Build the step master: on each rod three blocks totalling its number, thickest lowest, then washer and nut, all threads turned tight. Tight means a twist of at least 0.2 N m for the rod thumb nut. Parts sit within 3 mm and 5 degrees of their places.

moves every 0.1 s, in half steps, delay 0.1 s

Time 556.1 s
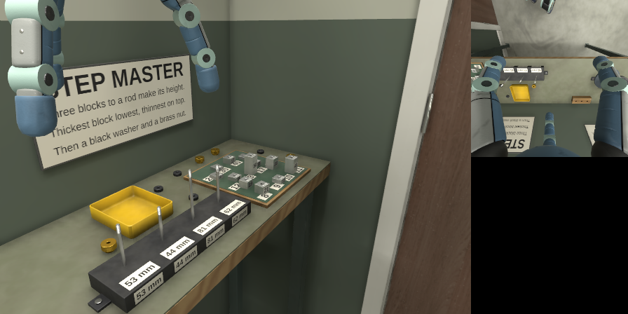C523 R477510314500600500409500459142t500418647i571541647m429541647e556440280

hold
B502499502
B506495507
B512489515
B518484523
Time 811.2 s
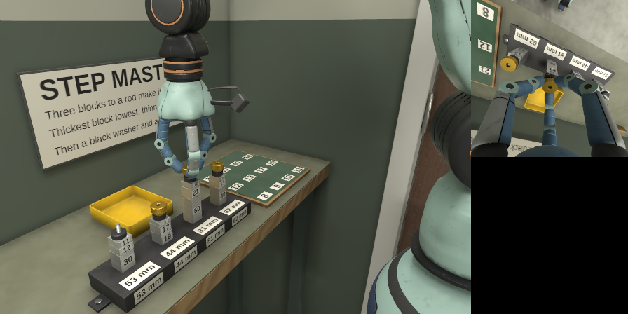C523 R481557380500600500425500433019t500482646i516509646m485509646e548444358

R499500498500620500500
R499500498498618501500
R498500501498618501500
R498500501500618500500
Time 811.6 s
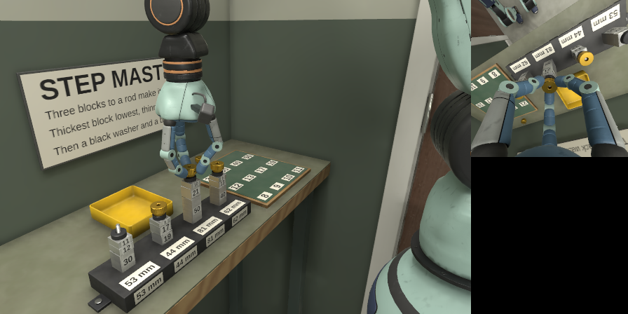C523 R481557380501600500401501517019t500482646i515509646m485509646e548444358

R497500499500618500500
R498500501500620500500i485492492m515493492
R498500501500618500500
R498500501501620502500
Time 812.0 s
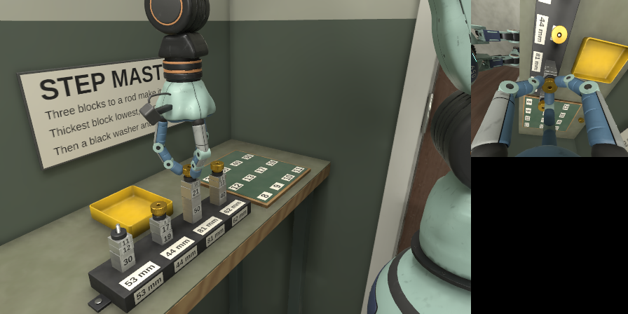C523 R481557380501600500451501587019t500482646i515509646m485509646e548444359

R498500501501618502500
R498500501500618500500
R498500501500616500500
R498500501500620500500
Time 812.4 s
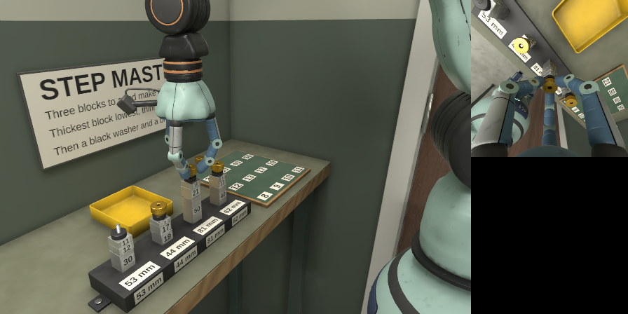C523 R481557380501600500537500593019t500483646i515509646m485509646e548444359

R500500500500620500500
R501500502500620500500
R501500502502614499500t500509496i488494494m512494494
R500500500502580499500t500503498i496498498m504498498
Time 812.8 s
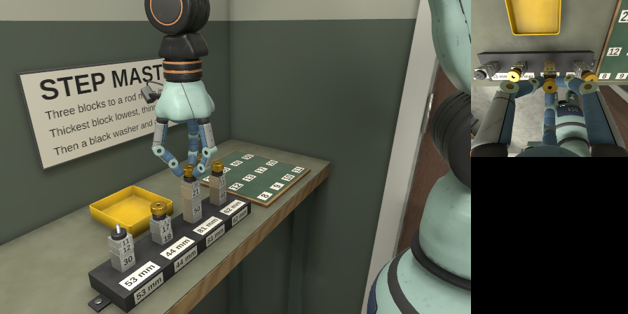C523 R481557380500600500596500529019t500483646i515509646m485509646e548444359

R500500500500542500500t500499500i501501500m499501500
R501500502500508500500t500497500i502502500m497501500
R500500500500478500500t500496500i503502500m496502500
R500500500500436500500i503502500
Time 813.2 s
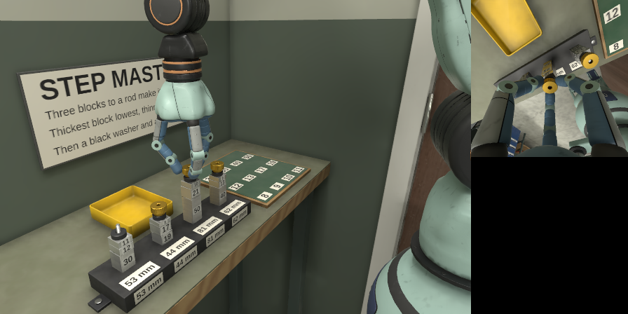C523 R481557380501600500600499492024t500481646i517510646m483511646e548444359

R500500500500402500500t500497500i502501500
R500500500500390500500t500498500i502501500m498501500
R500500500500386500500
R500500500500382500500t500499500
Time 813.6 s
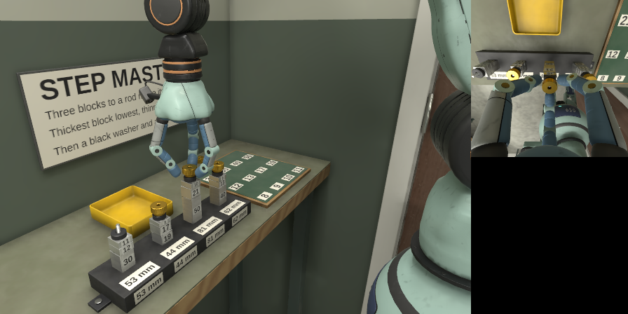C523 R481557380500600500585499553030t500477646i520512646m480512646e548444359

R500500500500384500500
R500500500500384500500
R500500500499386498500
R500500500499386498500
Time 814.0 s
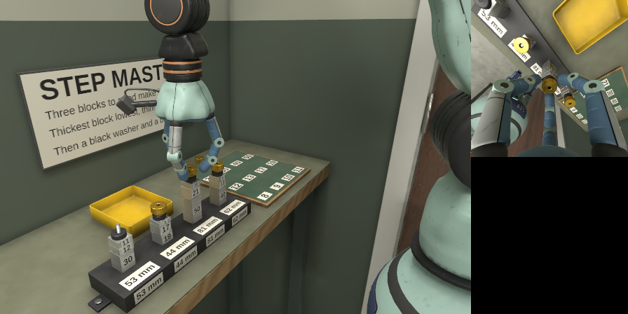C523 R481557380500600500513500599032t500476646i521512646m479513646e548444358

R500500500500384500500
R500500500500382500500
R500500500500386500500
R500500500500384500500
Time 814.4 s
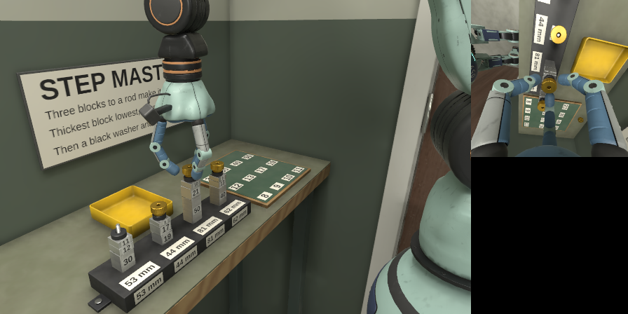C523 R481557380501600500433500574032t500476646i521512646m479513646e548444359

R500500500500384500500
R500500500499384498500
R500500500499384498500
R500500500500382500500
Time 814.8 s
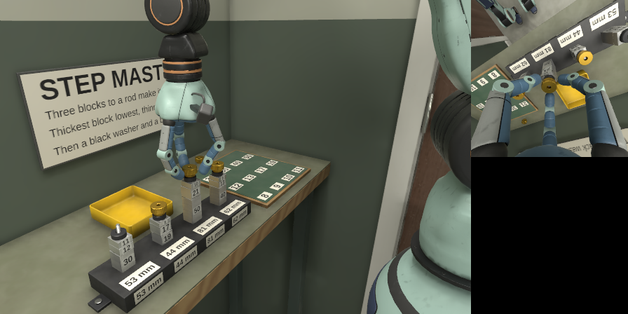C523 R481557380501600500400501497032t500476646i521512646m479513646e548444359

R500500500500384500500
R500500500500386500500
R500500500500386500500
R500500500500384500500
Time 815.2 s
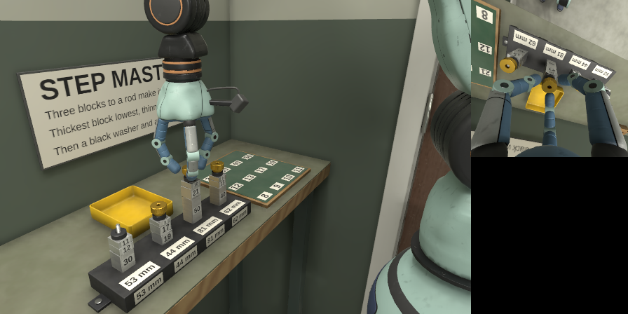C523 R481557380501600500439500421032t500476646i521512646m479513646e548444359

R500500500500382500500
R500500500500386500500
R500500500500384500500
R500500500500384500500
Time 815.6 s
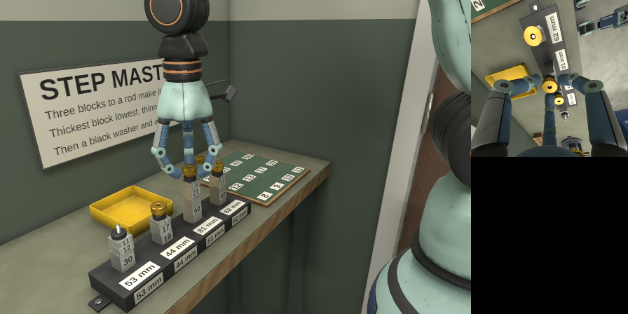C523 R481557380501600500522500402032t500476646i521512646m479513646e548444359

R500500500500390500500t500504500i497498500m503498500
R500500500500422500500
R500500500500452500500t500504500i497498500m503498500
R500500500500478500500t500504500i497498500m503498500
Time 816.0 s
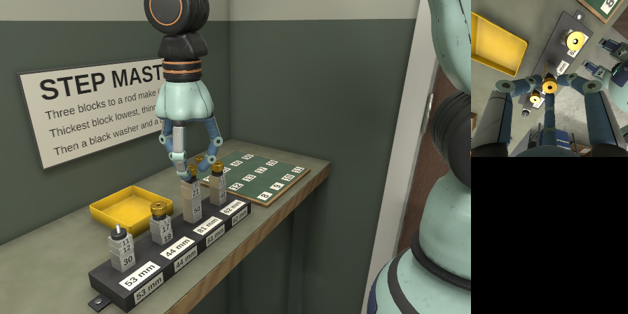C523 R481557380501600500583499444028t500479646i519511646m481511646e548444359

Rt500504500i497498500m503498500
Rt500504500i501500500m503498500
Rt500502499i498498499m502499499
R500500500500508500500t500507496i490494495m509495495
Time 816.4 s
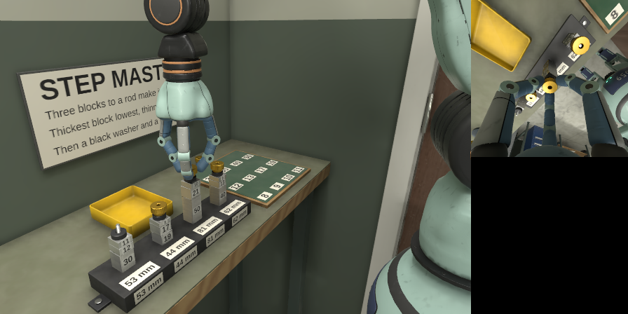C523 R481557380501600500588499453023t500482647i518511647m483510647e548444359

R500500500500550500500t500512494i483490491m515491491
R500500500500594500500t500514493i482490490m516490490
R500500500500614500500t500514493i482490490m516489490
R500500500500618500500t500516492i480489488m518487489
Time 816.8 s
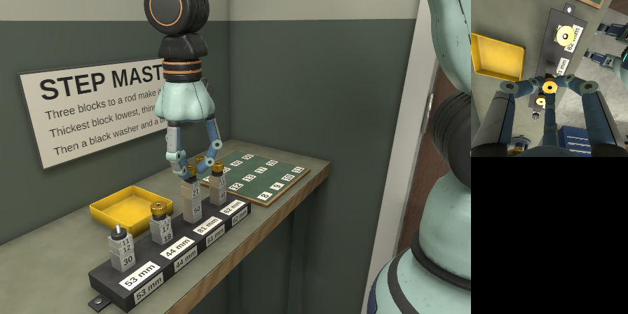C523 R481557380501600500557500418019t500483646i516509646m485510645e548444359

R500498500500618500500t500518491i478487486m520486487
R500498500500618500500t500519490i477487485m521486486
R500500500500620500500
R500500500500620500500
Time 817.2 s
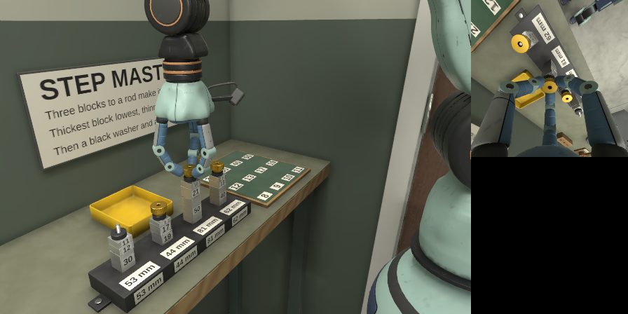C523 R481557380501600500472500404019t500483646i516509646m486510645e548444359

R500498500500618500500
R500498500500618500500
R499500498500620500500
R499500498500620500500m520485486
